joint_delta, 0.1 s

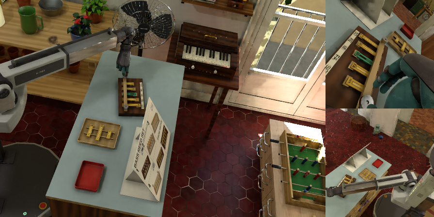R joints -39 87 288 -28 -112 130, 659 355 102, 0 -1 -100, -10 -99 1, 28, tips 16 26 121, 23 70 123, 6 69 122, -9 31 77, -18 32 69. Torso joints 692. Base. Camera 588 -1172 1584, 14 64 -75, 99 -5 14

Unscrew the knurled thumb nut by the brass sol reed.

R500488502504510509504t500497501i500501500m500502500r500500500l500501501 B500500500
